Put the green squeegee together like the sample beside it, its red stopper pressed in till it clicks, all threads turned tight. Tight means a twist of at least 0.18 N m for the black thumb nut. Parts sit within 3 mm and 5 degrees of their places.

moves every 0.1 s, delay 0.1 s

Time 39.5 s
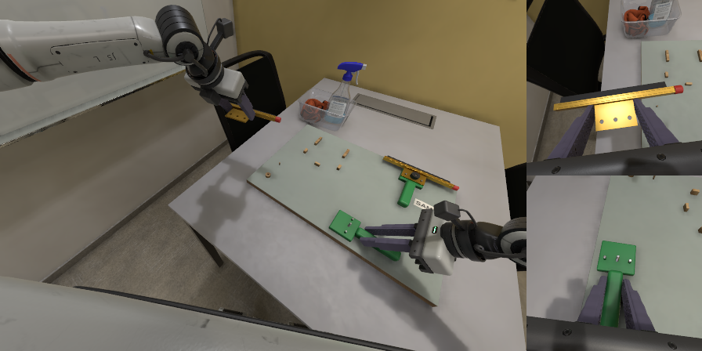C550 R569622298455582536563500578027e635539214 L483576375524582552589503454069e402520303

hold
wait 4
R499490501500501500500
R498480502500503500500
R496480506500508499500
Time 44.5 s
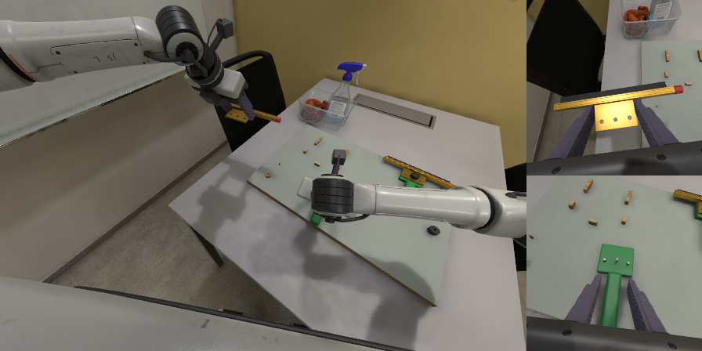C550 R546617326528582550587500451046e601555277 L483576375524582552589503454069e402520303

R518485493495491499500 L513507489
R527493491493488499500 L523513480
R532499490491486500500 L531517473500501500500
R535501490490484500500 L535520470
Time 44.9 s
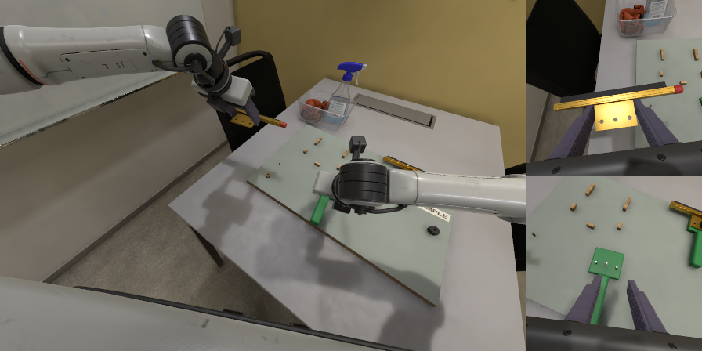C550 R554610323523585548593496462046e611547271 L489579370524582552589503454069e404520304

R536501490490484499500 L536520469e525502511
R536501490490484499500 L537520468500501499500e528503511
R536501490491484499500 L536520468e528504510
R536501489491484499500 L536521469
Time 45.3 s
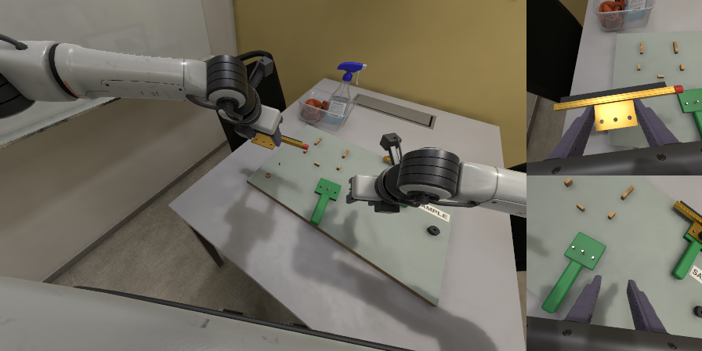C550 R569611319513591539599492486046e625542255 L504588357525582552588503453069e414522309

R536501489490484499500 L536520469
R536500490490484500500 L536520468500501500500
R536501489491484500500 L536520469
R536501488491484499500 L536520469500501499500
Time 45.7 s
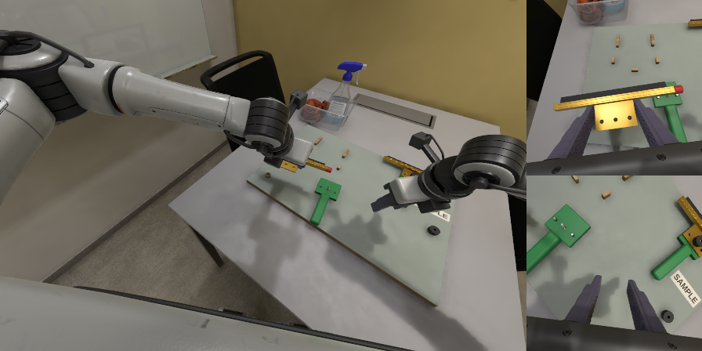C550 R585611314505596528599492512046e632538240 L520597343526582552588502452069e429526313

R537500489490484498500 L536520469e540511501
R537500489490484499500 L536520470500501500500
R537500489491483499500 L534519471500501500500
R537500488491483499500 L526514477
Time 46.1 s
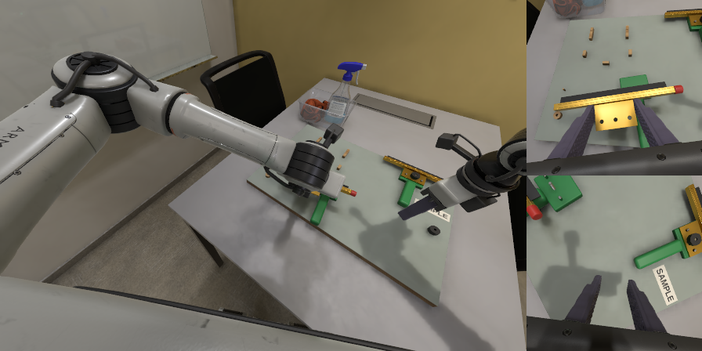C550 R601611309501599514593494536046e634537232 L536606330526581552588502452069e448531313

R535500489491485499500 L516509486
R526500492493489499500 L508504493
R517500495495492499500
R509500497
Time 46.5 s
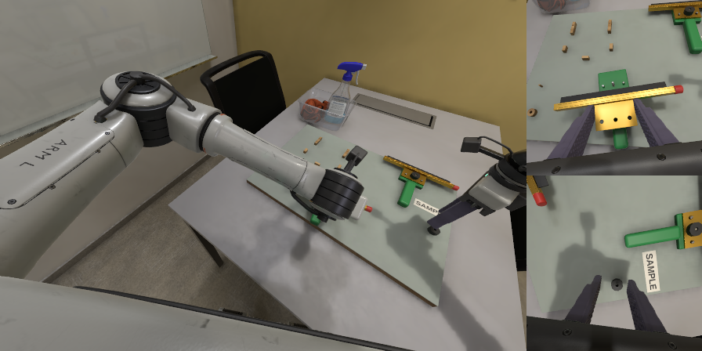C550 R615611305499600502583499555046e634536230 L544610322527581551587502451069e457536311

hold
hold
hold
R501507499500500500497 L503501506
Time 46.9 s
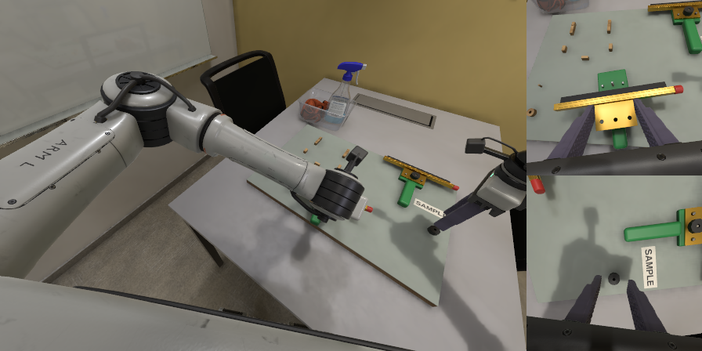C550 R617611304500600500581500558046e634536231 L544610322527581551587502451069e457536311

R502514498500499500494 L507502513
R503521497 L512505521
R503525497 L516506528
R502522498 L518507531
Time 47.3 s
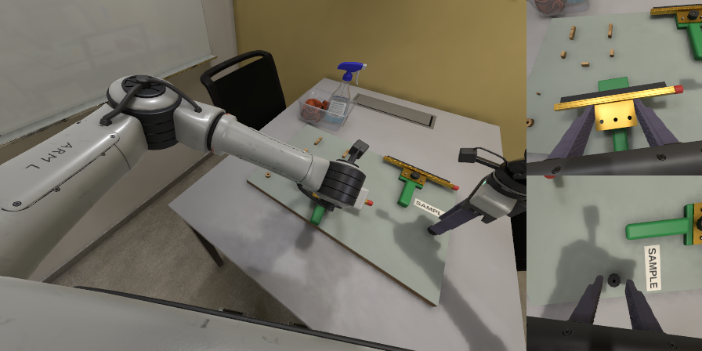C550 R618618303500600500581500559040e634538230 L548612330527582551587502451069e459537311

R500515500 L517507531
R500507500 L513507523
L507509512
R500500500 L503510504e505504498
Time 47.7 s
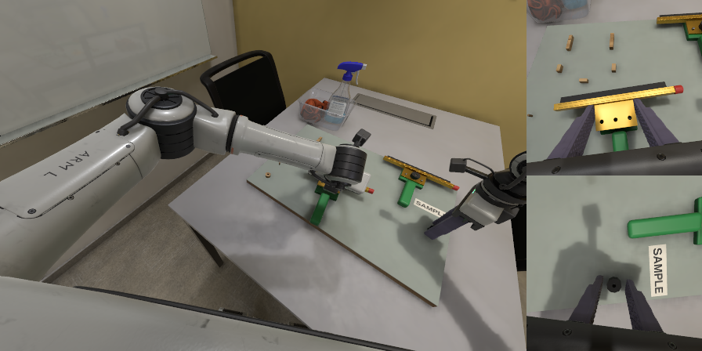C550 R618623302500600500581500559040e634539231 L554615341527582551587502451069e463540309

L501510501e502501499
L500510500e502505499
L500509500e501506499
L500505500
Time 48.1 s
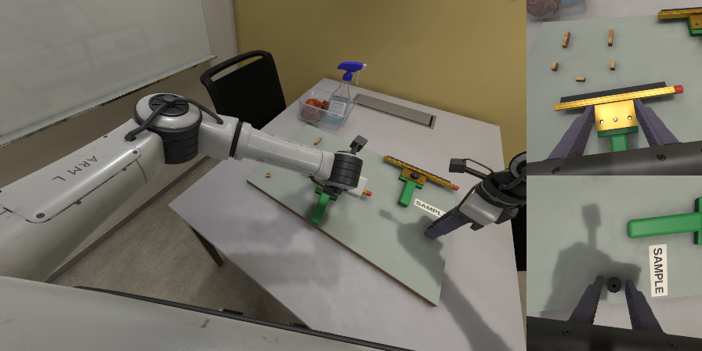C550 R618624303500600500581500559040e634539231 L555620341527581551587502451069e465542309

hold
hold
R500500500500500500460
hold
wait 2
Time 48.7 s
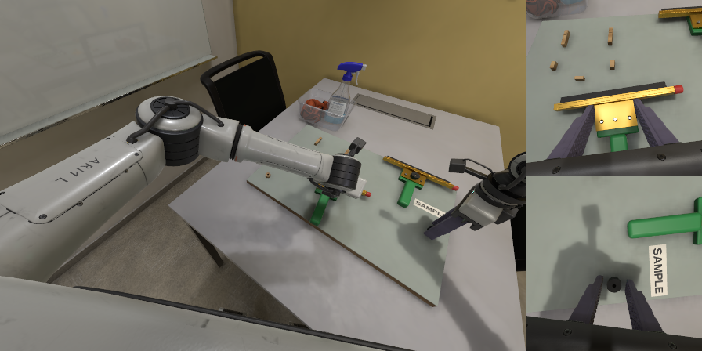C550 R618624303500600500581500559040e634539231 L555621341527581551587501451069e465543309

hold
hold
hold
hold
R500489500 L500501500500500500514
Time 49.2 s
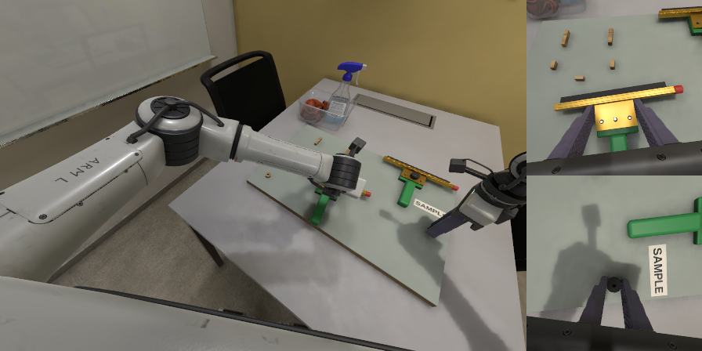C550 R618624303500600500581500559025e634539231 L555621341527581551587501451069e465543309

R500479500 L500501500500500500515
R500474500
R500476500500497500500
R500485500500481500500
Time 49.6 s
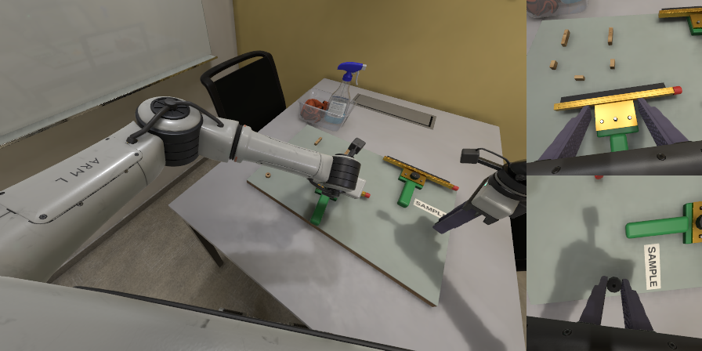C550 R619615303500600501581500559025e634538229 L555621341527581551587501451084e465543309

R500495500500463500500 L498499498501500500500
R500500500499454500500 L492499486503500499500
R500501500499453500500 L485499474505500497492
R500500500500453500500e500498502 L481500467505500496500
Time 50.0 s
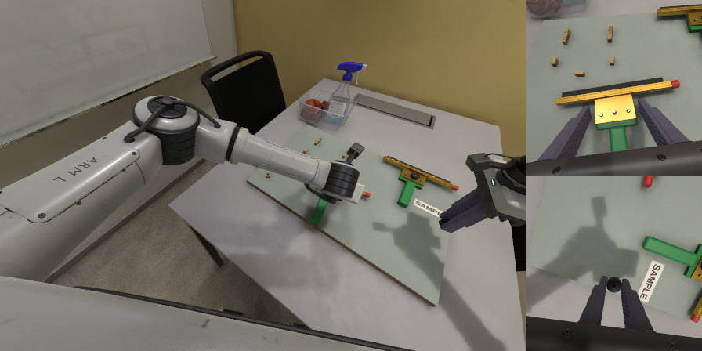C550 R618612303500600500538500593025e634537229 L552621337528579554587502451084e463543309

R500500500501453500500 L481501466505500496468
R500500500500453500500 L482503467505500497500
R500500500500453500500 L483503469505500497460e497506500
R500500500500453500500 L487503477503500498479
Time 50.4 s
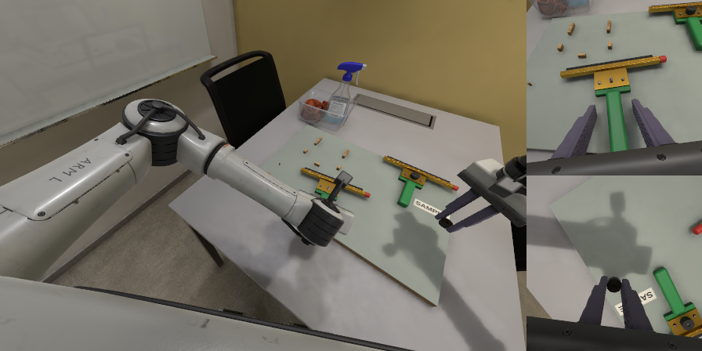C550 R618612303500600500468500595025e634537229 L544621323533573560587500451052e457545310

R500500500500453499500e500498501 L492502486502500499500
R500500500500453499500 L496502493
R499500501500456500500
R493500504500470500500
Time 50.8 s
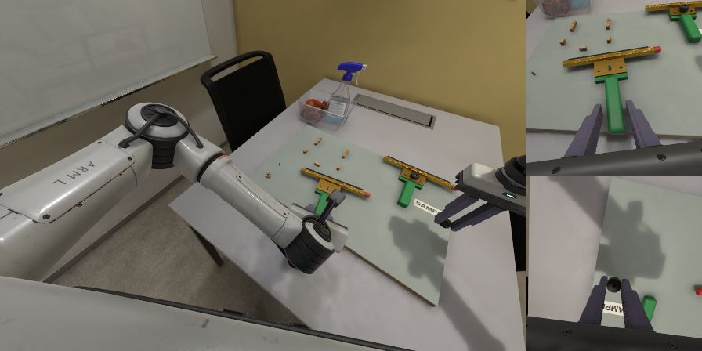C550 R618612303500600500415500552025e634537229 L541622317535571562587500451042e457547310

R484498509500484500500 L500500500
R471496516500488500500
R460495522500486500500e492499531
R455495525500484500500e488498538
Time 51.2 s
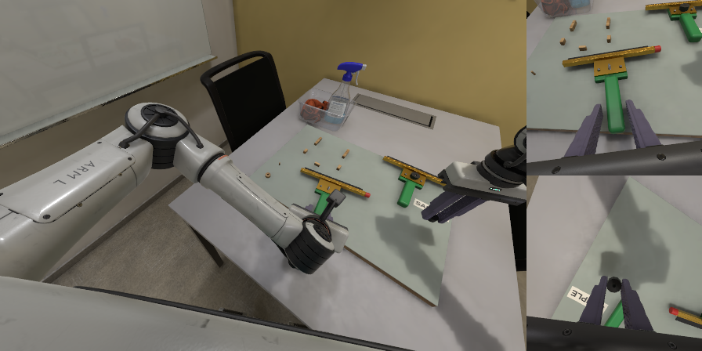C550 R609611308500600500403500526025e633537235 L541622317534571562587500451042e457547310

R454495525500483500500e486499537
R454494525500483501500e483499538
R454495525500484501500
R454495525500484500500
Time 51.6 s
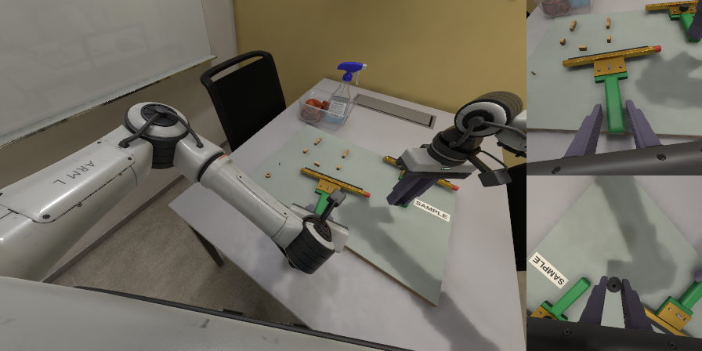C550 R589609319500600499400500501025e627536252 L541622317534571562587500451042e457546310

R454494525501483500500
R454494526501483500500
R454494526501483500500
R454495525500483501500
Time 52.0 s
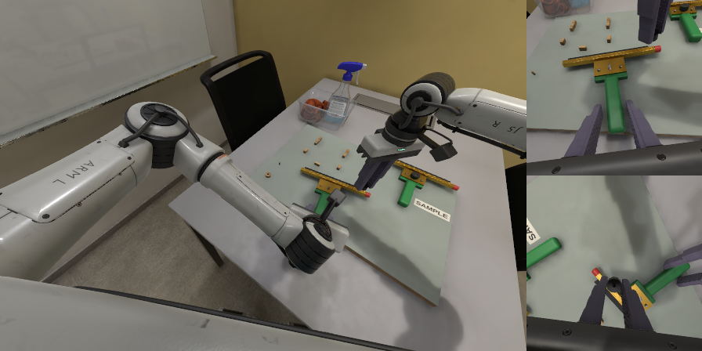C550 R569606330500600499403500475025e616536268 L541622317534571562587500451042e457546310

R456497524500484501500
R466503519501488500500
R477510513501492500500
R489514506501496500500
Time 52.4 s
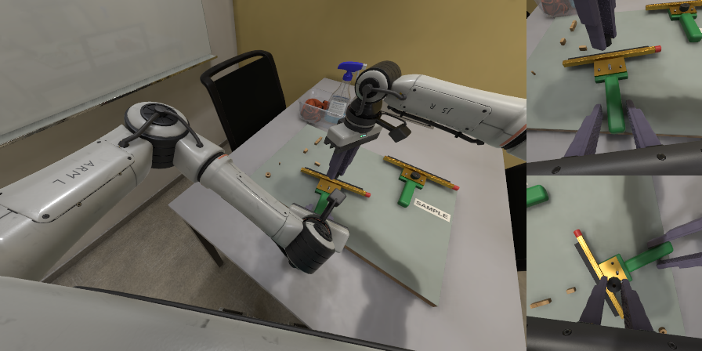C550 R552606339500600499410500456025e601536281 L541622317534571562587500451042e457546310

R497512502
R500507500
hold
hold
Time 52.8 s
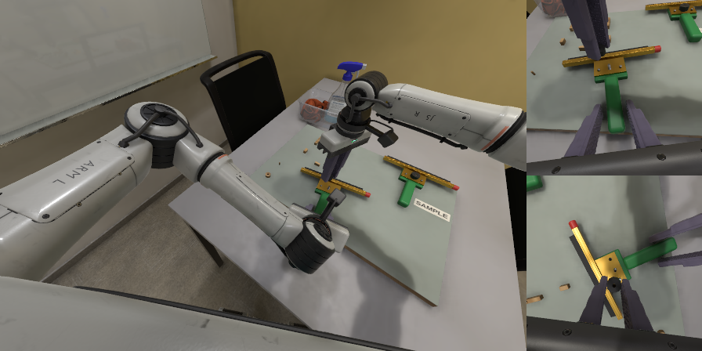C550 R550610340500600500411500453025e598538282 L541622317534571562587500451042e457546310

L500500500500500500460
L500500500500500500460
L500500500500500500460
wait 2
R500500500500499500500 L500500500500500500490
L500500500500500500490
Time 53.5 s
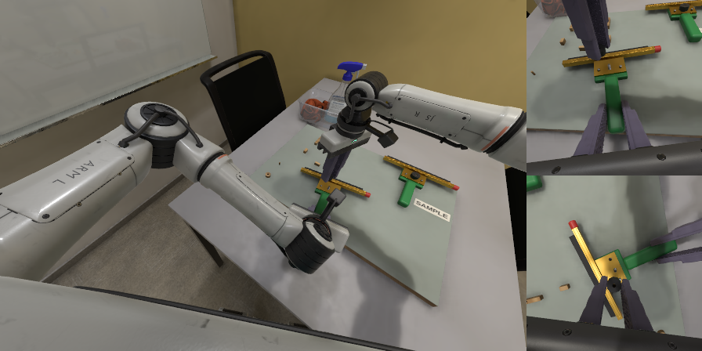C550 R550610340500600500411500454025e598538282 L541622317534571562587500451027e457546310

L500500500500500500490
hold
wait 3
R502504496
R505509492
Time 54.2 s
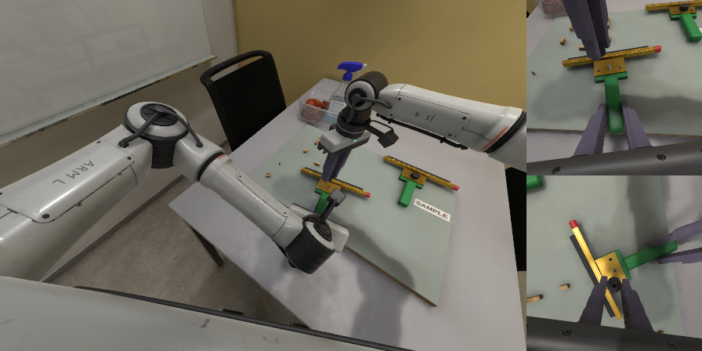C550 R550610340500600500412500453025e598538282 L541622317534571562587500451027e457546310

R505511491
R503510493
R502509496
R501508499
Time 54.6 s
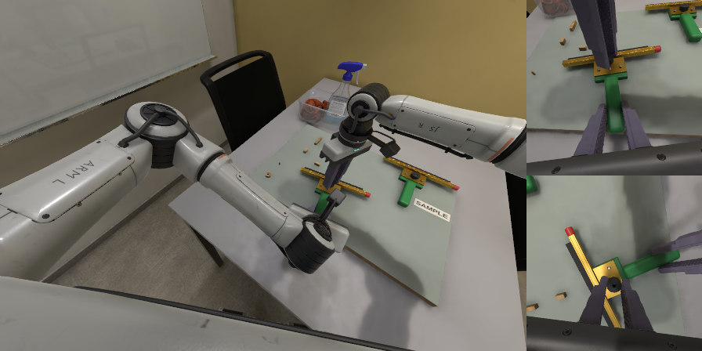C550 R552615337500600500412500453025e601540280 L541622317534571562587500451027e457546310

R500508500
R500507500
R500504500
hold
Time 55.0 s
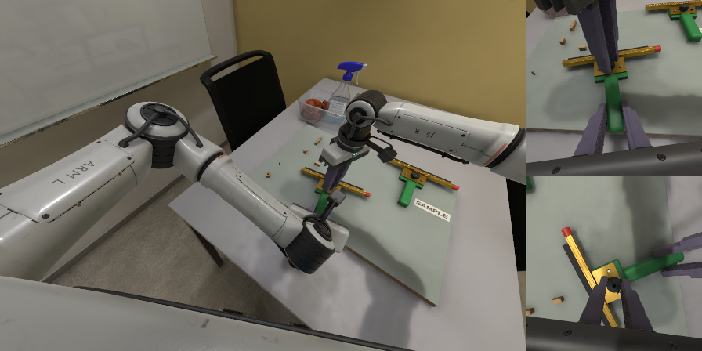C550 R552618337500600500412500453025e601542280 L541622317535571562587500451027e457546310

hold
R500500500500523501500
R500500500500546501500
R500500500500554500500e500499500
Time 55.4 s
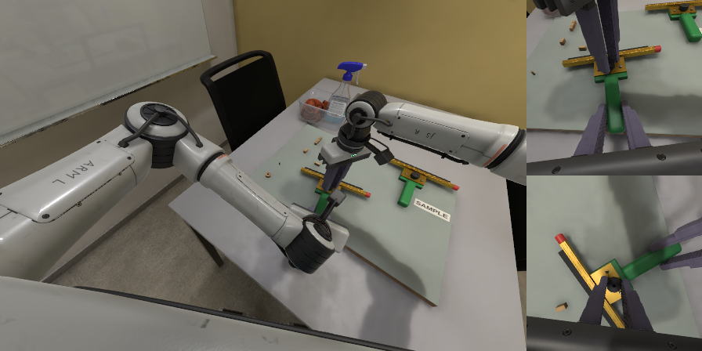C550 R552618337500600500403500475025e601542280 L541622317534571562587500451027e457546310

R500500500500554500500
R500500500500554501500
R500500500500554501500
R500500500500555500500
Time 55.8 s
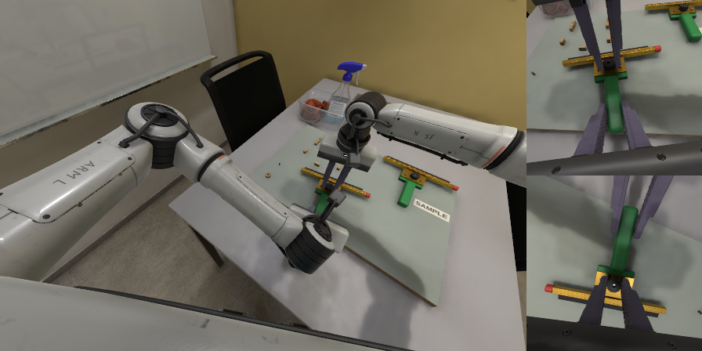C550 R552619337500600500415500553025e601543280 L541622317534571562587501451027e457546310

R500500500500555500500
R501500500500554500500
R501500500500554500500
R501500500500555500500
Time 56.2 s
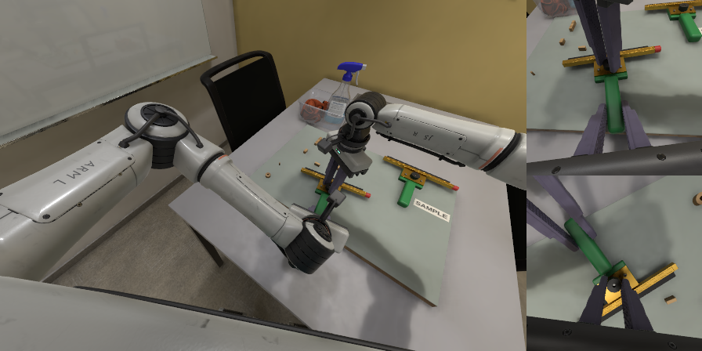C550 R552619337500600500480500598025e601544280 L541622317535571561587500451027e457546310

R500500500500555500500
R500500500500554500500
R500500500500554500500e500500500
R500500500500555500500
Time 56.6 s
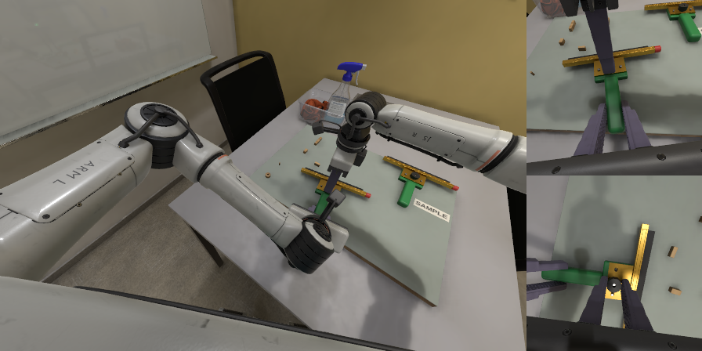C550 R552619337500600500558500581025e601545280 L541622317535571561587500450027e457546310

R500500499500555500500
R500500499500554500500
R500500499500554500500
R500500499500554500500
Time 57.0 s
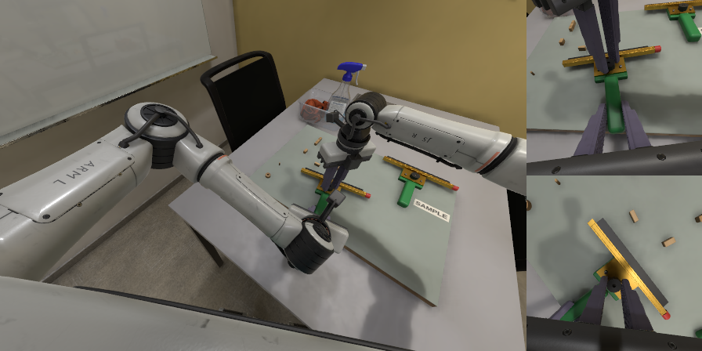C550 R552619337500600500599500513025e601546279 L541622317535571561587500450027e457547310

R500500499500555500500
R500500499499555500500
R499499500499554500500
R499499500500554500500
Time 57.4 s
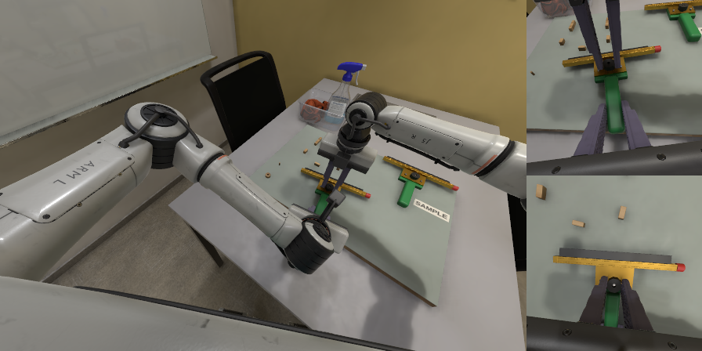C550 R552619337500600500577500436025e601548279 L541622317535571561587500450027e457547310

R499500499500554500500e500501500
R500500499499555500500
R500499499499555500500
R500499500500554500500
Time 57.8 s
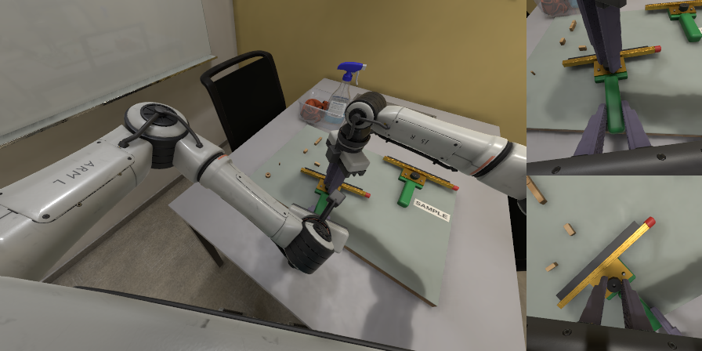C550 R552619337500600500506500400025e601549279 L541622317535571561587500451027e457546310

R500499500500550500500
R500499500500532500500
R500500500500512500500
hold
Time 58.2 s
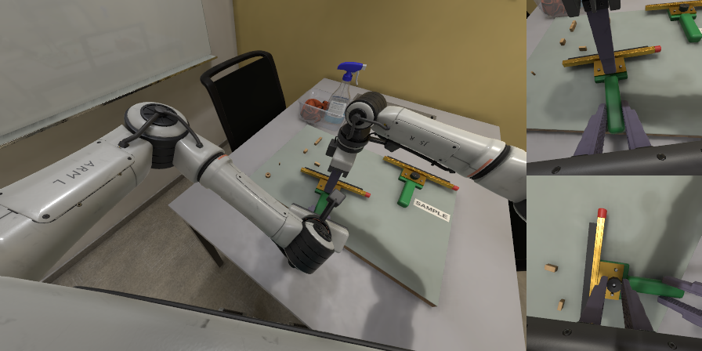C550 R552619337500600500450500414025e601550279 L541622317535571562587500451027e457546310

hold
R500499500500500500510
R500499500500500500507
hold
L500500500
hold
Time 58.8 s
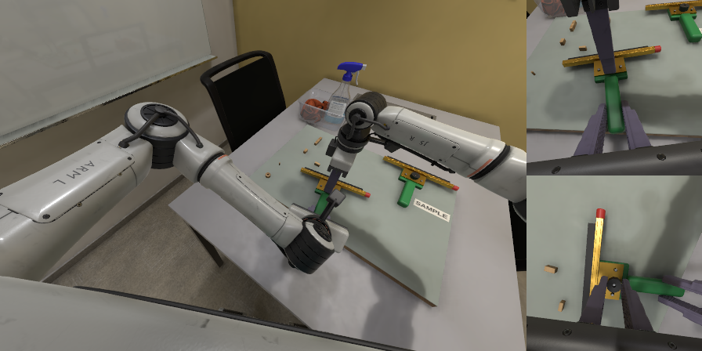C550 R552619337500600500449500414034e601550279 L541622317534571562587500451027e457546310

R500500499
R500501499500496500500
R500501500500477500500
R500500500499457500500
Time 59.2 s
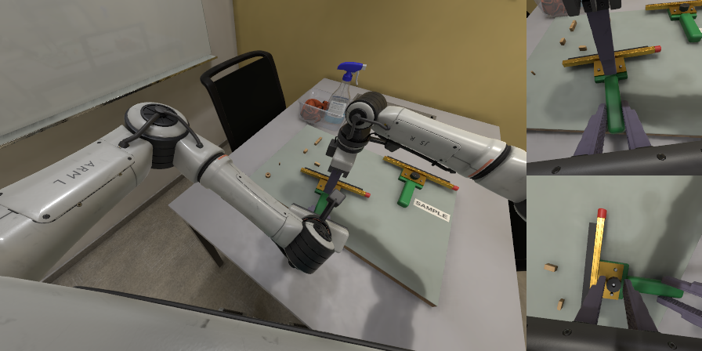C550 R552619337500600500455500411032e601550279 L541622317534571562587500451027e457546310

R500499500499448500500
R500500500500446500500
R500500500501446500500
R500500500500446500500
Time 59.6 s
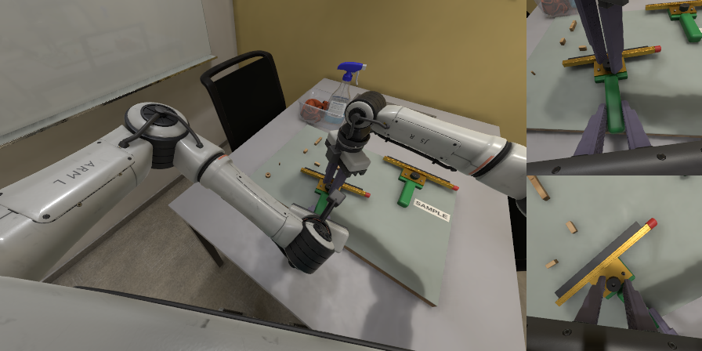C550 R552619337500600500530499405032e601549279 L541622317534571562587500451027e457547310

R500500500500445500500
R500500501500445500500
R500500500500446500500
R500500500500446500500
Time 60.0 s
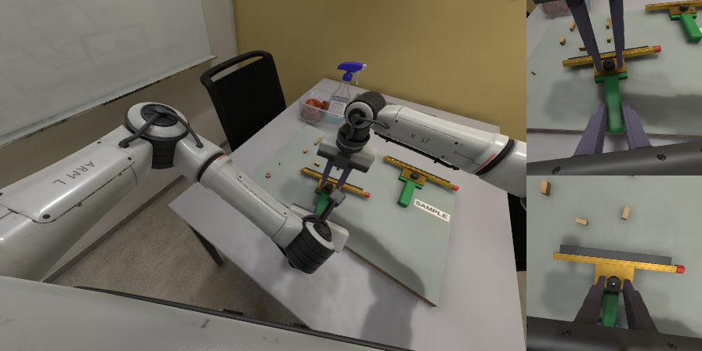C550 R552619337501600500590499457032e601547280 L541622317534571562587500451027e457546310

R500500500500445500500
R500500500500445500500
R500500500500446500500
R500500500500446500500
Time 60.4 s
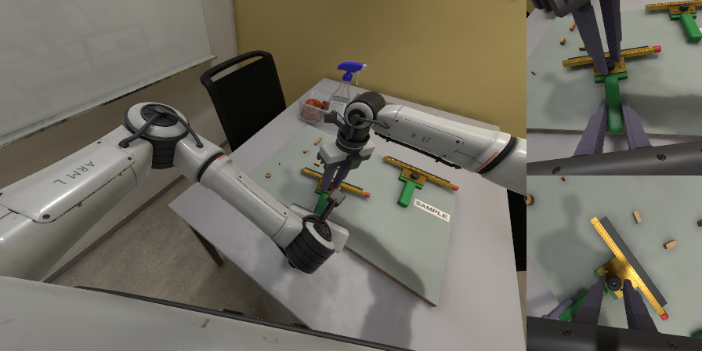C550 R552619337501600500593499537032e601546280 L541622317534571562587500451027e457546310

R500500500500446500500
R500500500500446500500
R500500500499446500500
R500500500499445500500
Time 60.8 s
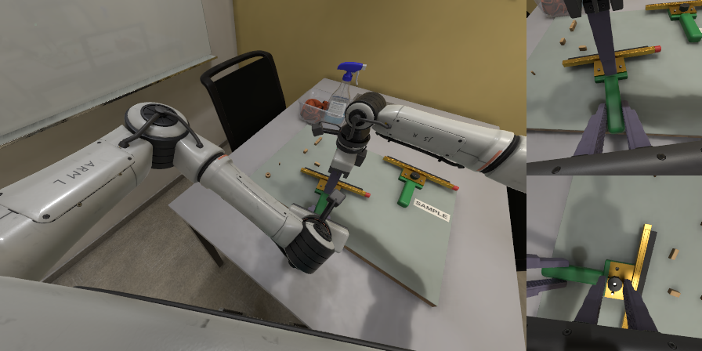C550 R552619337500600501537499593032e601545280 L541622317534571562587500451027e457546310

R500500500500445500500
R500500500500446500500
R500500500500446500500
R500500501500446500500
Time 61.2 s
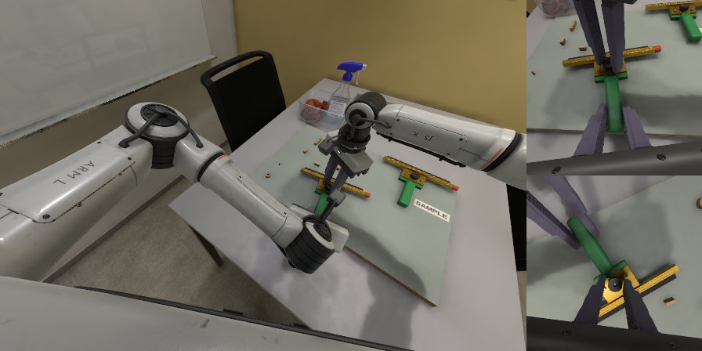C550 R552619337500600500457500590032e601544280 L541622317534571562587500451027e457546310

R500500500500446500500
R500500500500445500500
R500500500500445500500
R500499500500450500500
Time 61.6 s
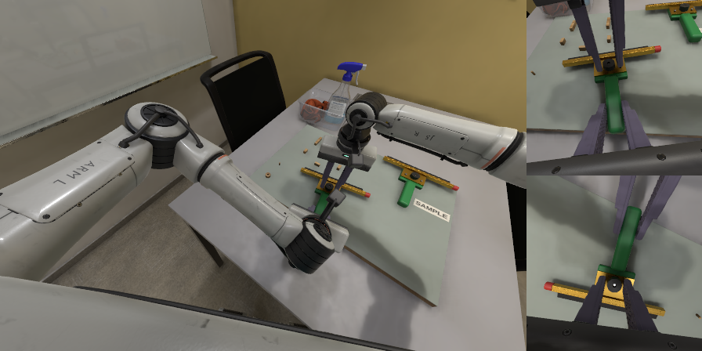C550 R552619337500600500405499530032e602543280 L541622317534571562587500451027e457546310

R500499500500469500500
R500500500500488500500
hold
R500501500500500500468
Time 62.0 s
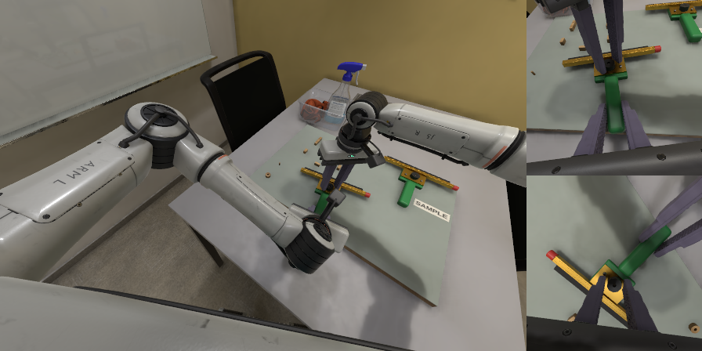C550 R552618337499600500400499492032e602543280 L541622317534571562587500451027e457546310

hold
R500500500
hold
R500500500500504500500
